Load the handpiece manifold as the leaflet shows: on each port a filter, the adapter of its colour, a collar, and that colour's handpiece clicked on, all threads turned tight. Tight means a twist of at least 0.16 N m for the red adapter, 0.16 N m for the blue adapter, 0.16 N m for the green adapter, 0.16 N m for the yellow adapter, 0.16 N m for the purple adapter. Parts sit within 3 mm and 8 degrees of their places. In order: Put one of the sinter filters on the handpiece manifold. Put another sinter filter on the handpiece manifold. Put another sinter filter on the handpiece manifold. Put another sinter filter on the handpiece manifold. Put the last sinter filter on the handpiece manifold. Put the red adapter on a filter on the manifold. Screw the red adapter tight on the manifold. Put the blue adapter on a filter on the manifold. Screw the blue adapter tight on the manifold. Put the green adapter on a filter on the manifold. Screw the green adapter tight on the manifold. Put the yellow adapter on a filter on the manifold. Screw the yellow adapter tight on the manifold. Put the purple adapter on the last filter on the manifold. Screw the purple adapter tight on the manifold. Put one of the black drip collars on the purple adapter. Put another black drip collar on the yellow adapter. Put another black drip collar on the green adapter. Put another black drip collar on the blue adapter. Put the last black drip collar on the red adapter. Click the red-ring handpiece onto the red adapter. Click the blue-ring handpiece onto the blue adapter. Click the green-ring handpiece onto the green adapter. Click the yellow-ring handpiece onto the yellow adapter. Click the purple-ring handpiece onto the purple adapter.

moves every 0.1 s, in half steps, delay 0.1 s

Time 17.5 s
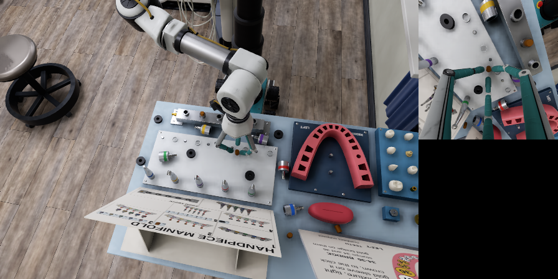C563 R508708346500600500595500532022t500483699i516508700m485509700e447629415

R501530504
R502526502
R502518502
R502508502
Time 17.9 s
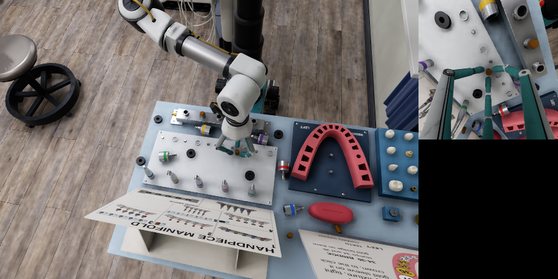C563 R508713346500600500595500532022t500483699i516508700m485509700e448631416

hold
hold
Rt500505500i494497499m505497500
hold
Rt500505500
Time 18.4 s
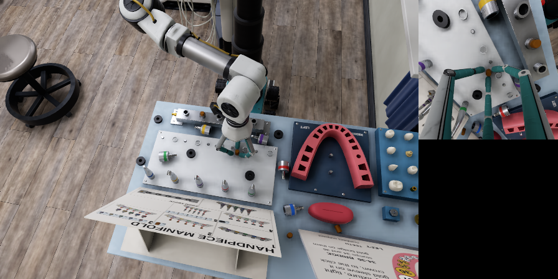C563 R508714347500600500595500532016t500485699i513507700m487507700e448631416

Rt500505500i496498500m505497500
Rt500505500i500501500m501500500
Rt500502499i497499499m504498498
Rt500505497i491495496m509495496
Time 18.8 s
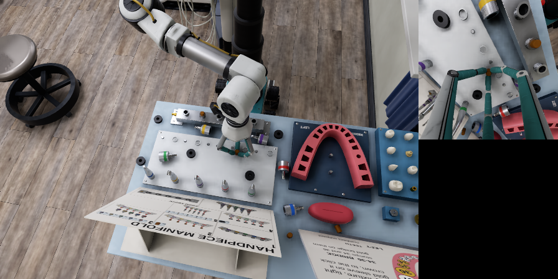C563 R508714346500600500595500532011t500490700i511507700m489507700e448631416

Ri490493496m510493496
Rt500506498i491494496m509495496
Ri491495497m509496497
hold
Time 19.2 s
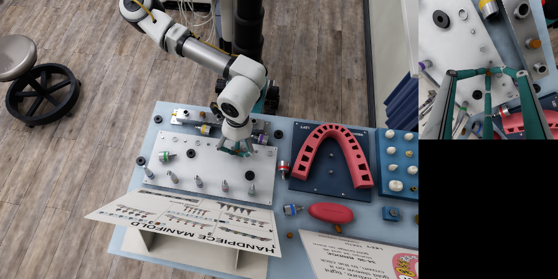C563 R508714347500600500595500532009t500489699i510505699m490505699e448631416

Ri491496497
hold
hold
R502486502
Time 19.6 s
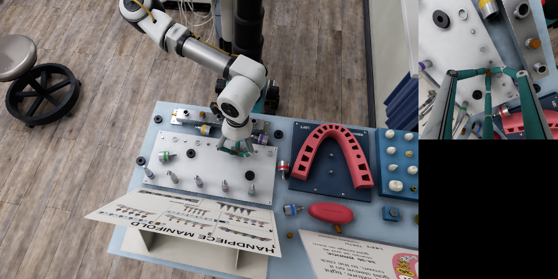C563 R508714347500600500595500532009t500490699i510506699m490506699e448631416

R501472504
R494460520
R484458544e450486514
R468456576
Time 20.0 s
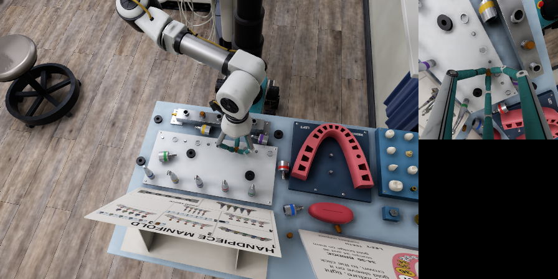C563 R508710347500600500595500532009t500490699i510506699m490506699e447630416

R457454602
R450454618
R450458618
R460482596
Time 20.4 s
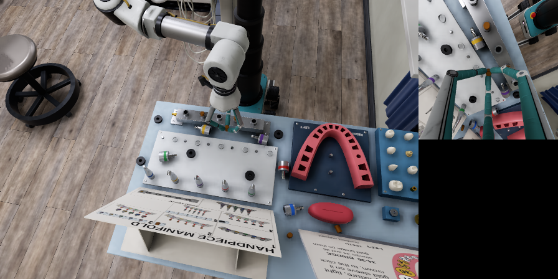C563 R499702365500600499595500532009t500490699i510506699m490506699e431629423

R474506566
R488516535
hold
hold
